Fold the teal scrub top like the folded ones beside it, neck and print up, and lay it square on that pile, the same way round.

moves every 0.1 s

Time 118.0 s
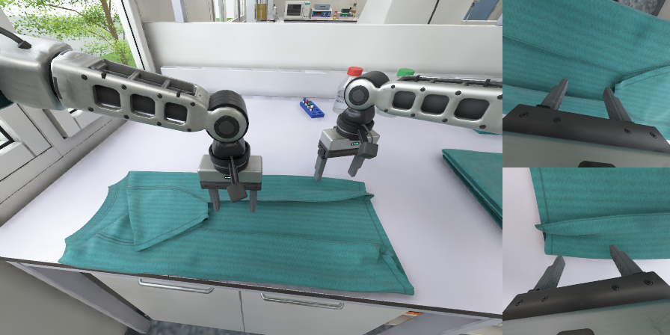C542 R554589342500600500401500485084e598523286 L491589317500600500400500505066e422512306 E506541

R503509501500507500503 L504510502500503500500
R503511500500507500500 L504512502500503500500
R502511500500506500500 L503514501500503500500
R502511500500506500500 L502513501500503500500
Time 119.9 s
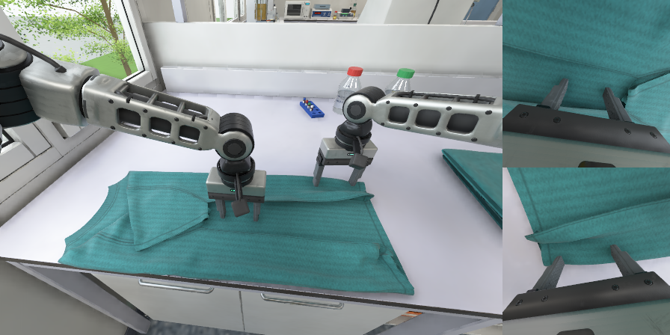C541 R555595343500600500400500498087e598527287 L493598318500600500401500511066e426518308 E506541

hold
hold
R501501498
R501501496
R500501495
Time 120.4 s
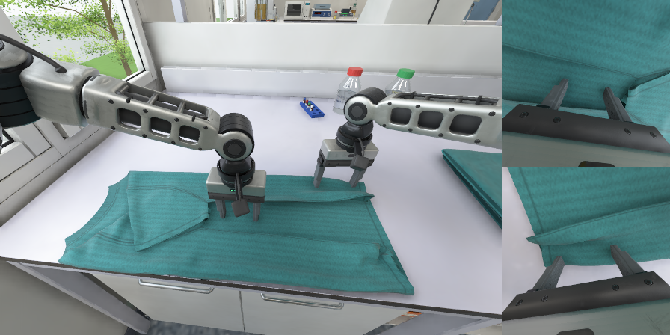C541 R555596342500600500400500499087e599527286 L493598318500600500401500511066e426518308 E506541

R500501495
R500501494501500500500
R500500494501501500500
R500500493
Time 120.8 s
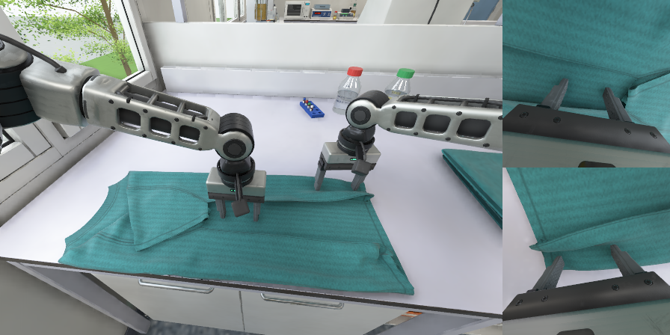C541 R555596339500600501400500499087e601527285 L493598318500600500401500511066e426518308 E506541

R500500493 L500502500
R500500492500501500500
R500500491
R500500490
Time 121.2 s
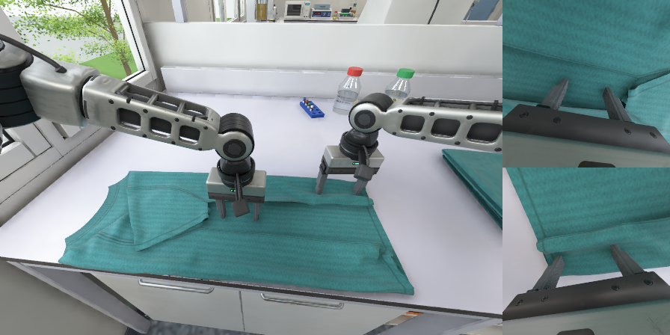C541 R555596335500600501400500500087e603527283 L493598318500600500401500511066e426518308 E506541

R500500489499501500500
R500500489
R500501489
R499501489500501500500
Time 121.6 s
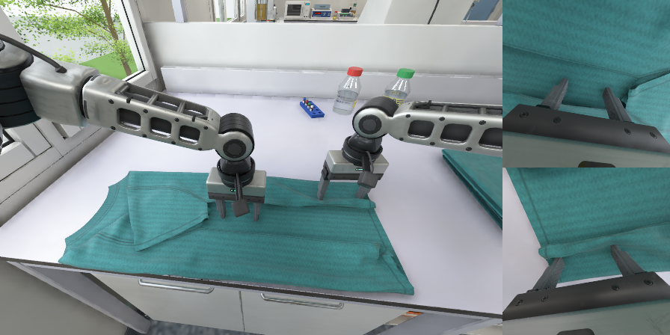C541 R555596330500600500400500501087e605527281 L493598318500600500401500511066e426518308 E506541

R499500490e505496495
R500500490e505496495
R500500490500501500500e505498495
R500500490e504499496
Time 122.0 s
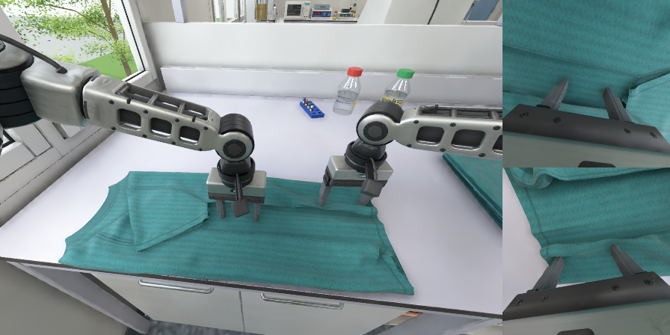C541 R555596326500600501400500503087e607526279 L493598318500600500401500511066e426518308 E506541

R499500491
R499500492500501500500
R499501492
R499500493499501500500
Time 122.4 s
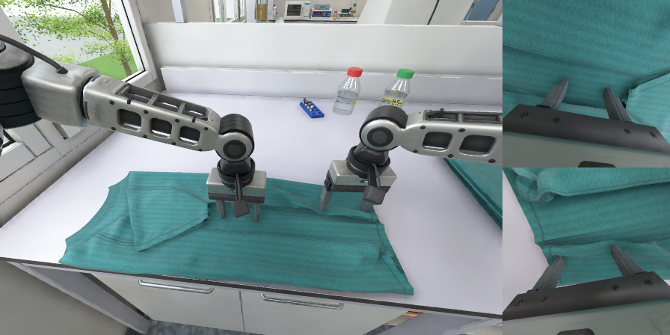C541 R554596322500600501400500504087e609526277 L493598318500600500401500511066e426518308 E506541

R499500494499501500497
R499498495
R499496496500500500496
R499491497
